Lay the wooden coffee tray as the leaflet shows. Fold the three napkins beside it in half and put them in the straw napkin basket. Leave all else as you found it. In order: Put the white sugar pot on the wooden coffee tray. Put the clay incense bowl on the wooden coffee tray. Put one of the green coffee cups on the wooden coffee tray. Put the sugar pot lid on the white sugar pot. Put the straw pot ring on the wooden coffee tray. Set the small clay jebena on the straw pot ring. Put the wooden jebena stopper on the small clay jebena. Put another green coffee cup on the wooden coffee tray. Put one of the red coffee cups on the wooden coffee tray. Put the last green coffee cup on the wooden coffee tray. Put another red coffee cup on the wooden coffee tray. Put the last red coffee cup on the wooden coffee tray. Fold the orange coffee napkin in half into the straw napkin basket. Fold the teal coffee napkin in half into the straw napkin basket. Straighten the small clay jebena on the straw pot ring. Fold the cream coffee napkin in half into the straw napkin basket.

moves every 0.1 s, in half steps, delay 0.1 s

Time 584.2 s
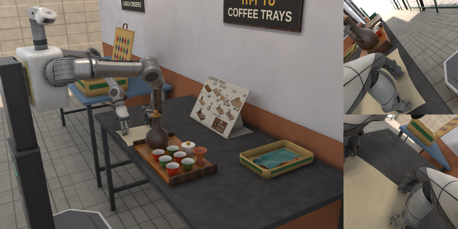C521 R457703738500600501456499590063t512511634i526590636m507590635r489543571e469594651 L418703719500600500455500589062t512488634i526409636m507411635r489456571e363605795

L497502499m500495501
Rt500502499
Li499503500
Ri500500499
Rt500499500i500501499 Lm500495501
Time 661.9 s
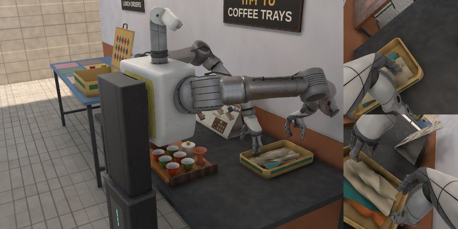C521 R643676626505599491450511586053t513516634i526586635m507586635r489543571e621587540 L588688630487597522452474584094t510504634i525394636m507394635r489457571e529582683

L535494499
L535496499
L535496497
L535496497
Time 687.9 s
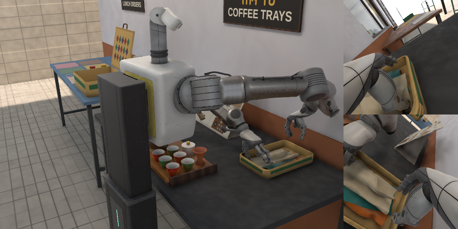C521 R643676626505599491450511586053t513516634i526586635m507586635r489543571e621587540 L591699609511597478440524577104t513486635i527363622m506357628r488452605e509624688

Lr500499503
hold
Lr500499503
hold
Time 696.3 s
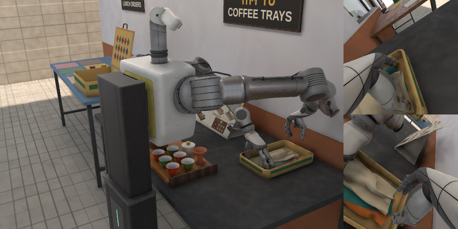C521 R643676625505599491450511586053t513516634i526586635m507586635r489543571e621587540 L592701608497600497438500579104t512489634i527363622m506357628r489411631e529603680

hold
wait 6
Lr500494500
hold
hold
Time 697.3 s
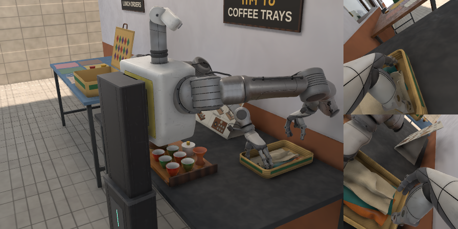C521 R643676625505599491450511586053t513516634i526586635m507586635r489543571e621587540 L592701608497600497438500579104t512489634i527363622m506357628r489407631e529603680

Lr500497500
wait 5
L496500499
L496496499
L497488499
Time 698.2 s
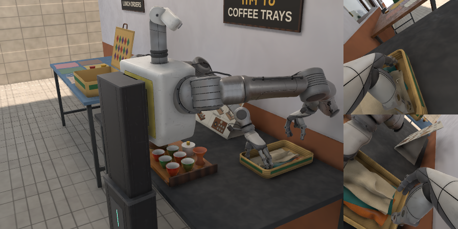C521 R643676625505599491450511586053t513516634i526586635m507586635r489543571e621587540 L592701608497600497439500579104t512489634i527363622m506357628r489403631e529603680

L497482497
L497476497
L497474499
L497472499
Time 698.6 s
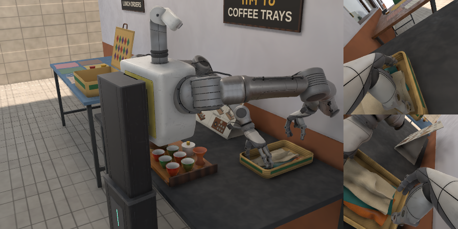C521 R643676626505599491450511586053t513516634i526586635m507586635r489543571e621587540 L591698608497600497439501579104t512490635i527363622m506357628r489402631e529601681

L497474499
L498474501
L498472501
L497472499
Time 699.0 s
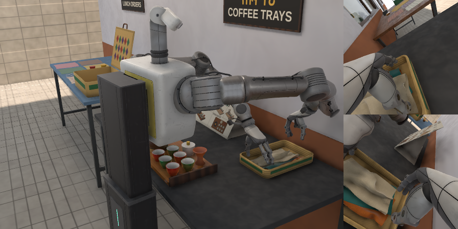C521 R643676626505599491450511586053t513516634i526586635m507586635r489543571e621587540 L592693608497600497439501579104t512491635i527363622m506357628r489402631e529596682

L497474499
L497478499
L496482499
L497484499
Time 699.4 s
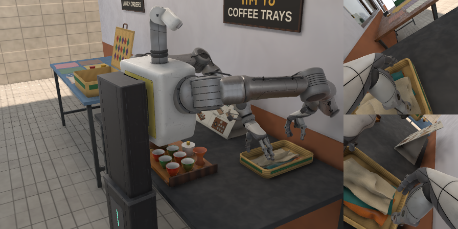C521 R643676625505599491450511586053t513516634i526586635m507586635r489543571e621587540 L592688608497600497439501579104t512491635i527363622m506357628r489402631e529591682

L498488501
hold
hold
L497498499
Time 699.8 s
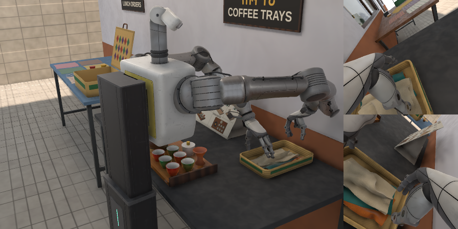C521 R643676626505599491450511586053t513516634i526586635m507586635r489543571e621587540 L591686608497600497439501579104t512491635i527363622m506357628r489402631e529589683

hold
Rt500503500i500498500m500498500 L497496499t498513499i499522511m501527507r499526494
R493500498502502499500t501506500i500495500m500495500 L497488499t497517499i499525513m501528508r500555461
R489502497503504501500m500495500 L497476499t497517498m501524505r501549442
R484504497505506503500t501504500i500495500m500495500 L496462499
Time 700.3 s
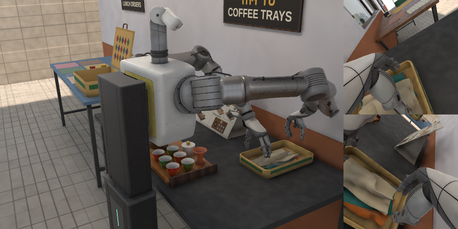C521 R643676626505599491451510587047t514520634i526583635m507583635r489543571e621587540 L592684608497600496439501579104t510504634i526383633m507382635r488446609e529589683

R482508498505508503500t501504500i500495500m500495500 L494450502r501503477
R478510497507510502500i500495500m500495500 L487444511m500501500r500500494
R476512498508510504500t500501500i500499500m500499500 L477442520t500501500
R473512496508510504500t500507499i500497500m500496499r500500498 L467450528
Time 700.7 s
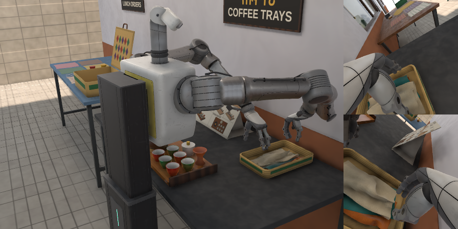C521 R639678625503600495457505590036t514524634i525577635m507577635r489543571e622588536 L590674610498600497438501579104t509510633i526388635m507387635r489457572e527581684

R474510498508510504500t500501500i500499500m500499500r499500500 L463456534e453486537
R476512498507510502500t500505499i500497499m500497499r500500499 L460462539e448490539
R478514497507510502500t500498500i500501500m500501500r500500501 L458462539
R478514497508510504500i500501500 L458464539
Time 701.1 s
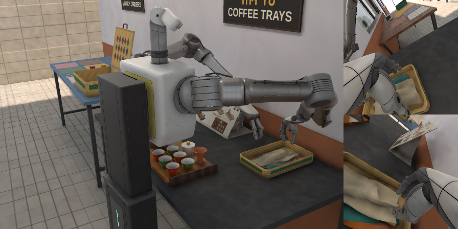C521 R634682625500600500463500593030t515528634i525574635m507575635r489543570e623590531 L583665617498600496438501579104t509510633i526388635m507387635r489457572e518574691

R480514496508508504500 L458464539
R484518495505506503500t500499501 L458464539
R487522498504504501500 L458464539
R491524499 L458464539
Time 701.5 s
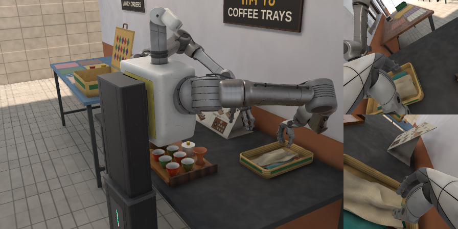C521 R631685625498600504469495595034t514526634i525576635m507576635r489543571e623593527 L574658626498600497439501579104t509510633i526388635m507387635r489457572e506569698

R494524500502502499500 L460466539
R497520499 L465468533
R497518499 L469474527
R499512498500500500500 L477480520
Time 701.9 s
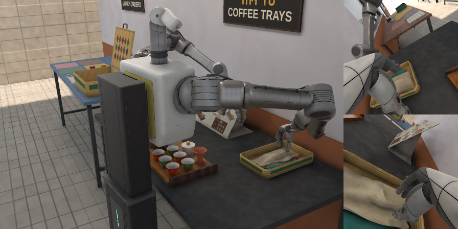C521 R630690625499600506470494595034t514526634i525576635m507576635r489543571e622598526 L566651633498600496439502579104t509510633i526388635m507387635r489457572e493566703

R497508499 L483486512
L491492505
hold
hold
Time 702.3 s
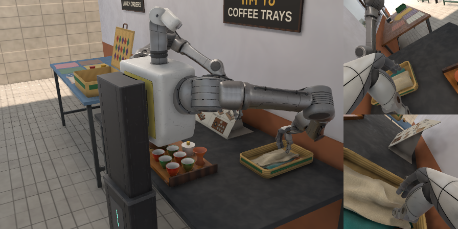C521 R630692625498600506470494595034t514526634i525576635m507576635r489543571e622599527 L564649636497600496439501579104t509510633i526388635m507387635r489457572e487564704

hold
hold
R499498498
hold
hold
R499498498
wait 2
R497502499
R497504497
R497508497
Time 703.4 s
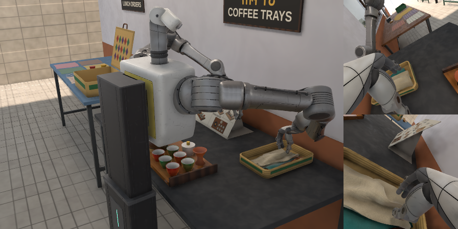C521 R630692625498600506470494595034t514526634i525576635m507576635r489543571e622600527 L564649636497600496439501579104t509510633i526388635m507387635r489457572e488564704

R499510498
R499512498
R497512499
R497514499
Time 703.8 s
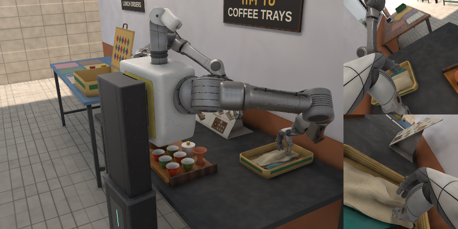C521 R631695624498600506470494595034t514526634i525576635m507576635r489543571e622602527 L564649636497600496439501579104t509510633i526388635m507387635r489457572e488564704

R497514499
R499514496
R499514496
R499512498
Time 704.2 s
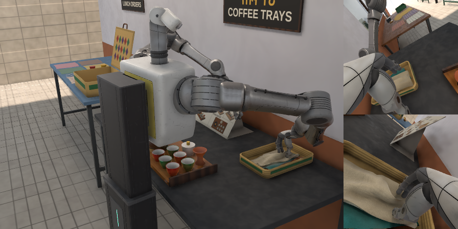C521 R630698624498600506470494595034t514526634i525576635m507576635r489543571e621605527 L564649636497600496439501579104t509510633i526388635m507387635r489457572e488564704

R497510499
R497508499
hold
R497504497
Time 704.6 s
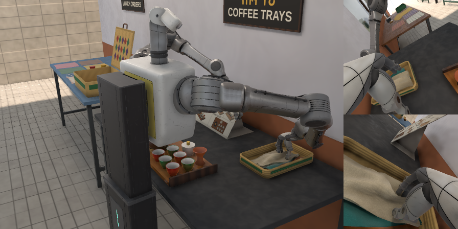C521 R631701624498600506470494595034t514526634i525576635m507576635r489543571e621607528 L564649636497600496439501579104t509510633i526388635m507387635r489457572e488564704

hold
hold
hold
R496506499496500499500t500499499
R496506501493500498500
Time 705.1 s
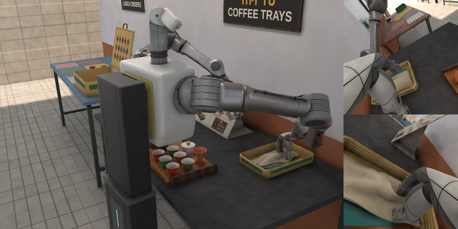C521 R631701624499600505470495595033t515526634i525576635m507576635r489543571e621606528 L564649636497600496439501579104t509510633i526388635m507387635r489457572e488565704

R498506501494500500500t500499500
R497504499
R497504497500500500500t500507499i500497499m500497499r500500499
Rt501514497i499494499m500494498r500500497
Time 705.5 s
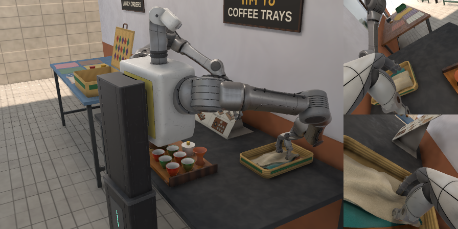C521 R630701624499600501470499595034t514525634i525575635m507575635r489543571e621605531 L564649636497600496439501579104t509510633i526388635m507387635r489457572e488564704

Rt501517496i499493499m500493498
Rt500512497r500500497
Rt499502500i500497500m500499501r500500497
Rt499496502i500500501m500498501r500500497
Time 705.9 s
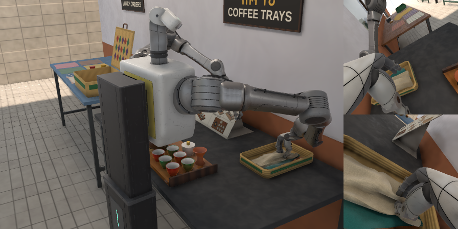C521 R630701624499600502470498595012t517541630i525569634m507568633r489543568e621605531 L564649636497600496439501579104t509510633i526388635m507387635r489457572e488565704

Ri499507502m500506502
Ri499508501
R499502496i499507501
Ri500507501m500506501
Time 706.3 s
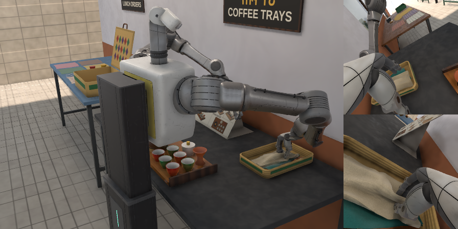C521 R630701624499600502470498595020t516537632i524573635m507573635r489543565e621605530 L564648636497600496439501579104t509510633i526388635m507387635r489457572e488564704

Ri500508501m500506501
hold
Ri501507501m500506501
Ri501507501m500506501
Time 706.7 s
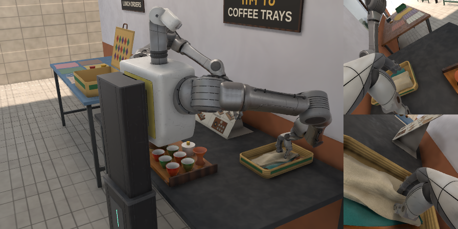C521 R630701624499600502470498595025t516536632i523578635m507577635r489543565e621605530 L564649636497600496439501579104t509510633i526388635m507387635r489457572e488565704

Ri501507501
Ri500507500m500506500
Ri500506500m500506500
Ri501507500m500506500
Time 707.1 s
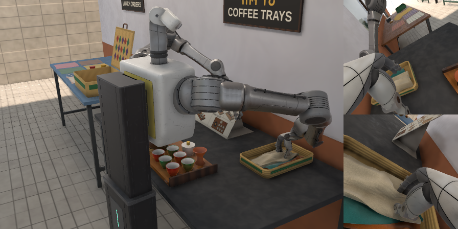C521 R630701624499600502470498595030t516537632i524582635m507582635r489543565e621605530 L564649636497600496439501579104t509510633i526388635m507387635r489457572e488565704

Ri501507500m500507500
Ri501507500m500507500
Ri501507500m500506500
Rm500504501
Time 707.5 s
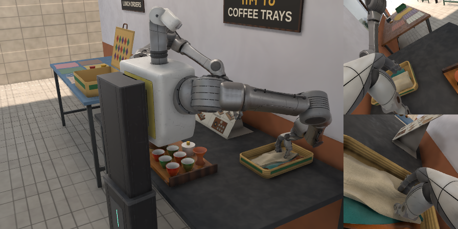C521 R630701624499600502470498595036t516537632i525588635m507589635r489543565e621605530 L564649636497600496439501579104t509510633i526388635m507387635r489457572e488565704

hold
Ri500502500
hold
Ri500506500m500508501
hold
Ri500506500
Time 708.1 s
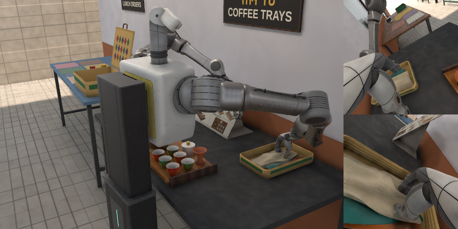C521 R630701624499600502470498595039t516536632i525593635m507591635r489543565e621605530 L564649636497600496439501579104t509510633i526388635m507387635r489457572e488564704

Ri500504500m500508500
Ri500503500m500508500
Ri500503500
hold
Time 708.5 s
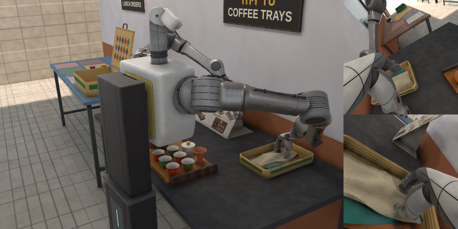C521 R630701624499600502470498595046t516537632i525599635m507598635r489543565e621605530 L564649636497600496439501579104t509510633i526388635m507387635r489457572e488564704

Ri500502500
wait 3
R497494499
R497486499
R499476498
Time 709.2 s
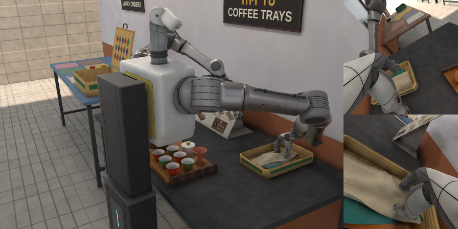C521 R630701624499600502470498595049t516536632i525602635m507601635r489543565e621604530 L564649636497600496439501579104t509510633i526388635m507387635r489457572e488564704

R499468498 L497498499
R497462499
R497474499
R497488499
